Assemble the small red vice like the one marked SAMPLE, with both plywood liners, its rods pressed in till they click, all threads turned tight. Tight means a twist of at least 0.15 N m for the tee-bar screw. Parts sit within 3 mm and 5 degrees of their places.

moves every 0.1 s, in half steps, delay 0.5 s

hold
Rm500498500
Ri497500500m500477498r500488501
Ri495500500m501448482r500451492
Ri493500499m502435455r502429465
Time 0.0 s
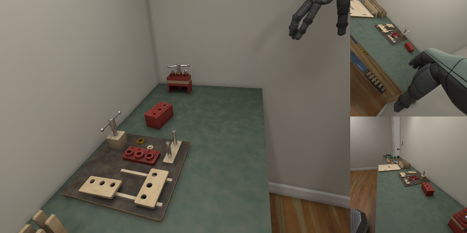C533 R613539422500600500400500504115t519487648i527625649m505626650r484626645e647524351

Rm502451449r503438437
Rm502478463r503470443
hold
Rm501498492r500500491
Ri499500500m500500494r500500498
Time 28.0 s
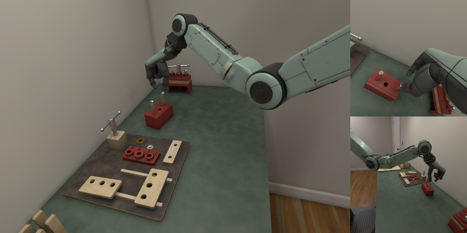C533 R473582439499600501415499552012t519535649i521579650m508553584r487548575e554556364

R500542500t501499500
R500544500
hold
R500540500
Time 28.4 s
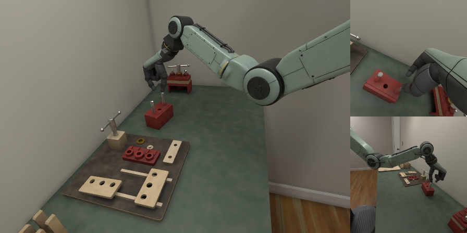C533 R472584439500600500415500553011t519535649i521578650m508553587r487549579e552553365

R500530500t501501501
R500518500
R500506500
R500494500
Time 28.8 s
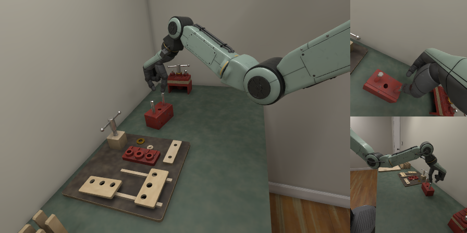C533 R472584439501600500415500553013t519534648i521578650m508553589r487549579e552553365

R500484500
R501476499
R501482499
hold
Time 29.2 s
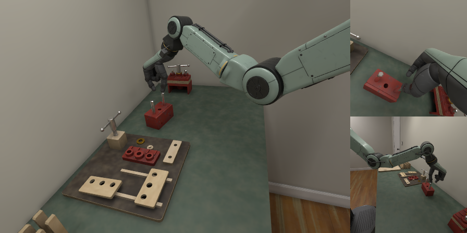C533 R472584439502600500415501553012t519534649i521578650m508553589r487549579e552553365

hold
hold
hold
Rt499495501i499507502
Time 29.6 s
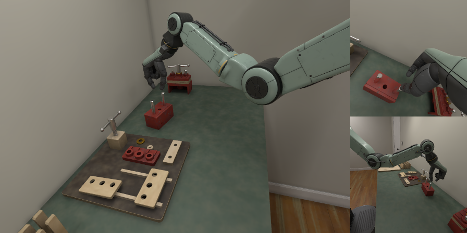C533 R472581439501600500415500552012t520535649i521578650m508553589r487549579e552553365

Rt499481503i498522503
Rt500464501i499537500
Rt501459498i500538497
Rt501469496i501526496
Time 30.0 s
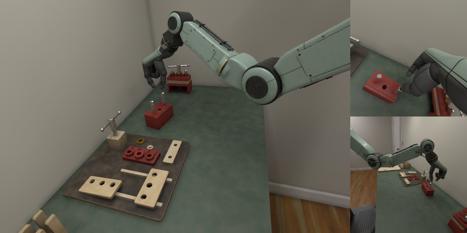C533 R472580439500600500415500553012t520535649i521578650m508553589r487549579e552553365

hold
Ri500504499
hold
R500500497t500501500i500498500
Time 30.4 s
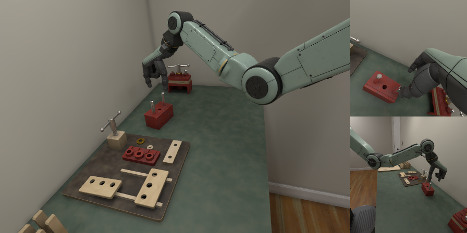C533 R472580439500600500415500553050t519510652i519606652m508553589r487549579e552553365

R499500477500498500500t500505501i500494501
R500502453500496500500t500508501i500491501
R499508425500494500500t500510501i500490501
R498512402500494500500t500511500i500489500
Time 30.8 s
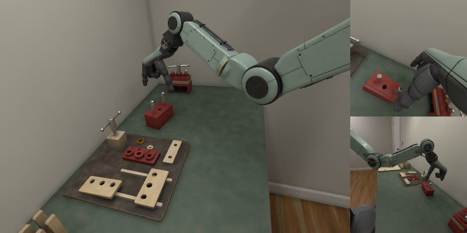C533 R472580439500600500415500553082t520487648i520624649m508553589r487549579e552553365

R499516392500492500500t500511500i500489500
R499520392500492500500t499511500i499489499
R499522392499492499500t500510499i500490493
R498522391499492499500t500510493i501490488
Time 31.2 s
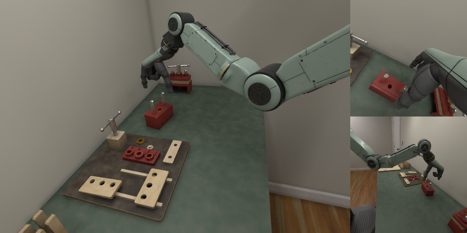C533 R472581432500600500414500551073t520493648i520617650m508553589r487549579e552556362

R498522391497492500500t501511486i500495491
R498524391497492500500t500504493i501497492
R499524392499492499500t500502494i500499497
R499524392499494499500t501504493i502495492
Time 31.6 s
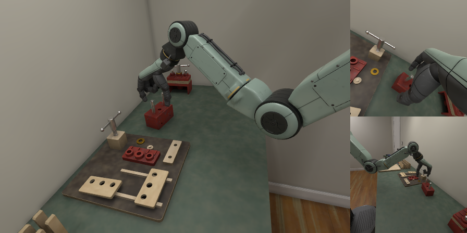C533 R472584409499600501411499546052t520507649i519603649m508553589r487549579e556567349

R498524394500494500500t500503495i500499499
R498526394500492500500t500501498i500501501
R498528394499492499500
R498530394497492500500
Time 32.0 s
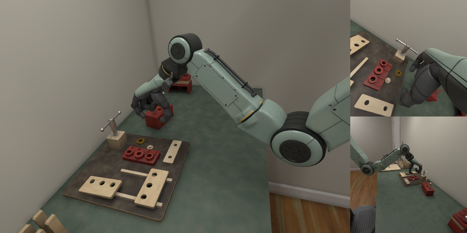C533 R471589385499600501409499541037t520517638i520594637m508553589r487549579e561575335

R498532397499492501500
R500534404500494500500
R499532425499494499500
R500530450
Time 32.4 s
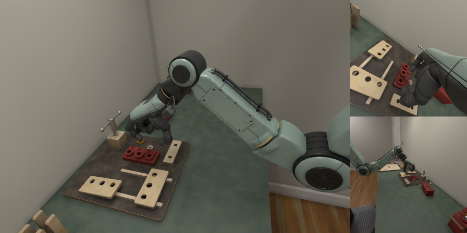C533 R471595361499600502407499536034t521520634i521593636m508553589r487549579e567581323

R499518477
hold
R500500500
hold
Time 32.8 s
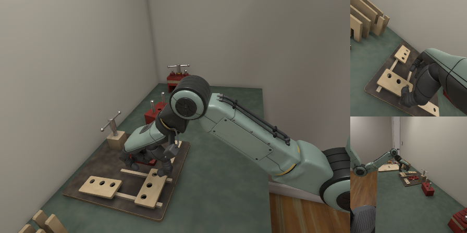C533 R471602339499600502405499531034t521520634i521594636m508553589r487549579e574584314

hold
R501508499
R503516500499498501500
R503522500
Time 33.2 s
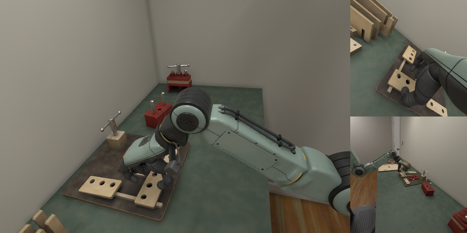C533 R471605335500600501405499530034t521520634i521593636m508553589r487549579e577585311

R503526500
R501524499
R500518500
R500510500
hold
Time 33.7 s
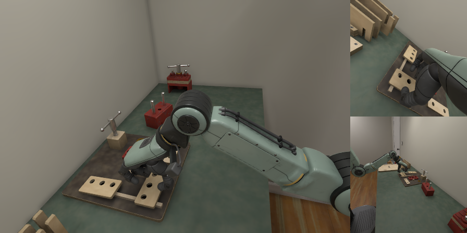C533 R471607334499600500404499530034t521520634i521593636m508553589r487549579e578585311

hold
hold
R500502500t501503494i501496494
R500506500t501504494i501495494
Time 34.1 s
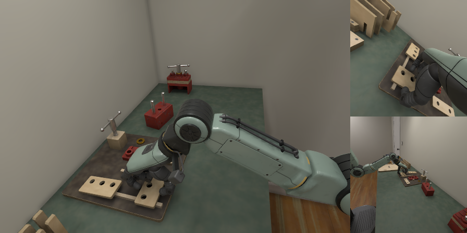C533 R471612334499600500404499529034t521520634i521593636m508553589r487549579e580586311

Rt501504495i501495495
R500500500t500499502i500499501
R500494500t500508501i501490499m500499498r500500499
R500488500t500517498i502482495m500500496r500500496
R499478501t501519496i503482494
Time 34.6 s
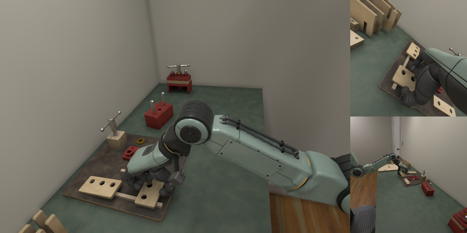C533 R471613334499600500404499529032t521521632i521591633m508553589r487549579e580586311

R502470507500498500500t501520494i503482493m500500496r500500496
R511462527500488500500t501521494i503481493m500500496r500500497
R521460550500478500500t501522493r500500497
R528468570500470500500i503480492m500500496r500501497
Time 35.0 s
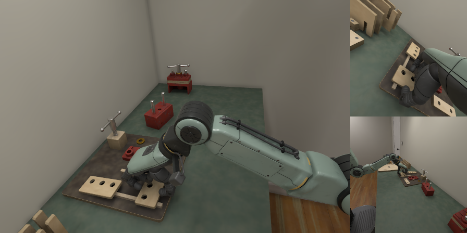C533 R471612334499600500404499529031t522521632i521590632m508553588r487549579e580586311

R531480578500466500500t501523493m500500496r500501497
R532490580500464500500
R532496580500464500500t501524492i504478491m500501497r500501497
R532498580499464499500
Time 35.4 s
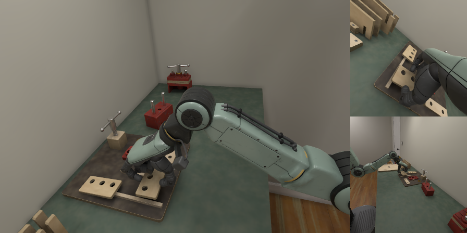C533 R473605338499600500403499523031t522522632i522590632m508553583r487549574e578585312

R532500580499466499500
R532504580501466499500t501525492m500500498r500501498
R532508580501464499500
R532510580500464500500
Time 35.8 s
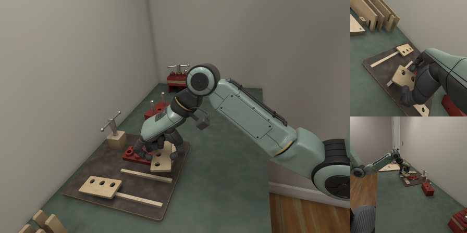C533 R479601353498600500400498501031t522522632i521590632m508553579r487550571e576584320

R531512581500466500500
R531516581501466499500
R531520578501466499500
R532528577500466500500
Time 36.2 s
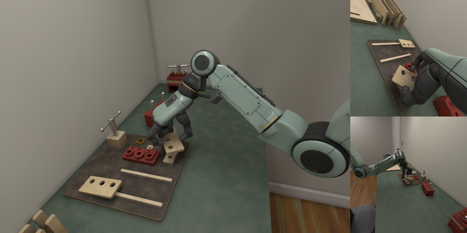C533 R486602371498600499404498474031t522522632i522590632m508554577r487551568e573581331

R529534571500468500500
R520536552501478499500
R512534528501486499500
R506520511
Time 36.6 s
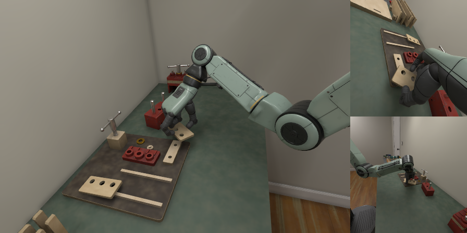C533 R494605391499600499416498445031t521522632i522590632m508554576r487551567e569574346

hold
hold
hold
R499508499503502497500
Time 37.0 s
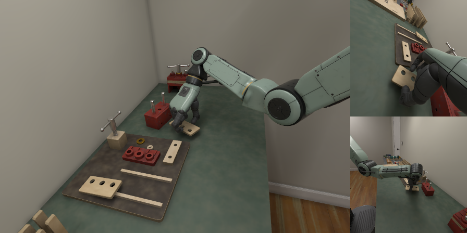C533 R499612404499600498428497430031t521522632i522590632m508554575r487551567e566566359

R497514497504502496500
R497516497504502496500
R499514499503502497500
hold
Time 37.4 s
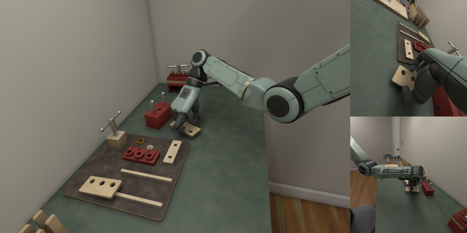C533 R500614405499600498430498428031t521522632i522590632m508554575r487551567e565565360

R500502500501502499500
hold
R500500500500500500500
R500500500
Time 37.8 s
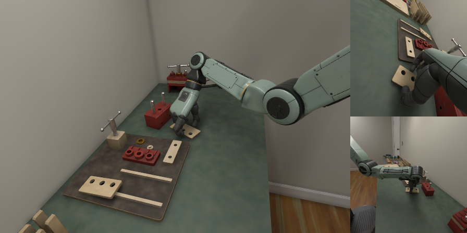C533 R500617405502600500429502429031t521522632i522590632m508554575r487551567e565565359

Rt501519494i502483494
Rt501507499i501494499
R500498500t500500501i500500501
Rt500499502i500501502
R500498500t498499502i500501502
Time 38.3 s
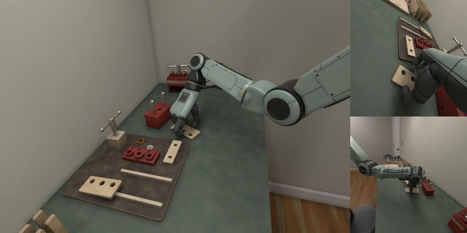C533 R500618405503600501429503430031t521522632i522590632m508554575r487551567e565565359

R500492500t499498503i499502503
R497482500t500499502
R490472507t500499500m500499506r500498505
R484470518500500503500i499501500m500499507r500497508
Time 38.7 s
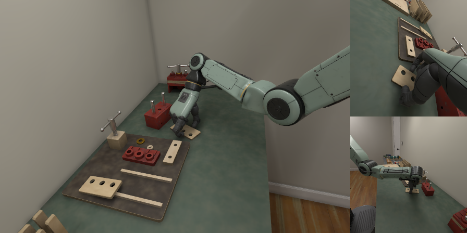C533 R500618405503600501429502430031t522522633i522590633m508554575r487551567e565565359

R479476522499500504500m500501509r500498510
R479484522499502504500m500500507
R488492513500514503500t500499500m500500506r500500505
R496498504501530501500m500499504
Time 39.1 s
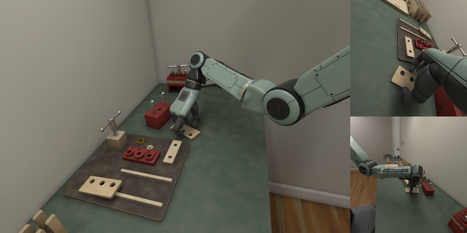C533 R500616405503600501429503430034t521520636i521592636m508554575r487551567e565565359

R499502499500548500500m500500503
R499500499500564500500
R500500500501576501500
R501500499501580501500
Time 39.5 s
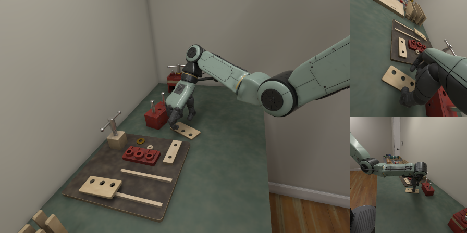C533 R495611409500600500428500430034t521520635i521593636m508553585r487549577e562561363

R500500497500578500500
R499500499500574500500
R500500500503572500500
R500500500503570500500
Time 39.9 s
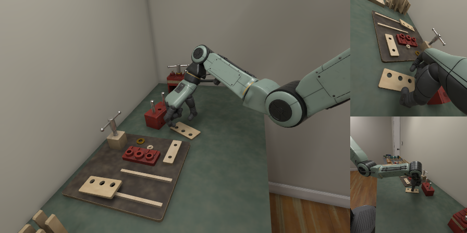C533 R495610410500600500412500453035t520519635i521593636m508553589r487548579e567568357

R500500500501566501500
R500500500500566500500
R499502499501566499500
R499502499501566499500
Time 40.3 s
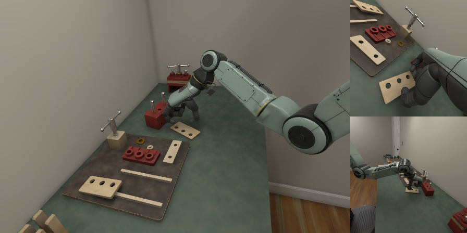C533 R495610410500600500402500518035t520519635i521593636m508553590r487548580e574577343

R500502500501566499500
R500500500501568499500
R499500499500570497500
R499502499500572497500
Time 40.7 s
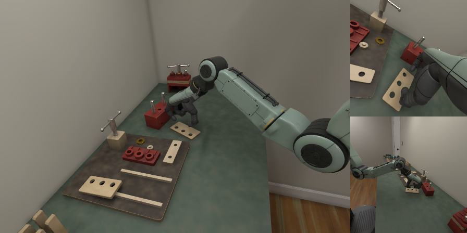C533 R495610410500600499424500565035t520519635i521593636m508553590r487548580e576581334

R499500499500576497500
R500500500500578497500
R500500500499578499500
R500500500499576499500
